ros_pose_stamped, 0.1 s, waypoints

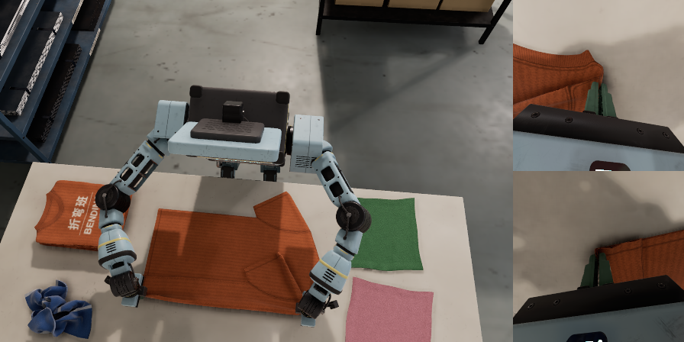R 619 -327 846, -1 0 -100, -100 0 1, 5. L 619 299 843, 0 0 -100, 100 0 0, 4. Base. Camera 849 183 2418, -45 -7 -89, -11 99 -3
right_pose: {position: {x: 0.6194, y: -0.3266, z: 0.8456}, orientation: {x: 0.707, y: -0.707, z: -0.001, w: 0.002}}
right_gripper: {position: 0.0046}
left_pose: {position: {x: 0.6187, y: 0.2989, z: 0.8427}, orientation: {x: -0.709, y: -0.705, z: 0.003, w: 0.001}}
left_gripper: {position: 0.0035}
base: {forward: 0.0000, left: 0.0000, turn_left: 0.000}

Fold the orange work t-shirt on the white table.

right_pose: {position: {x: 0.6189, y: -0.3262, z: 0.8457}, orientation: {x: 0.704, y: -0.710, z: 0.000, w: 0.004}}
right_gripper: {position: 0.0086}
left_pose: {position: {x: 0.6202, y: 0.2989, z: 0.8427}, orientation: {x: -0.712, y: -0.702, z: 0.003, w: 0.005}}
left_gripper: {position: 0.0135}
base: {forward: -0.0001, left: 0.0000, turn_left: 0.000}
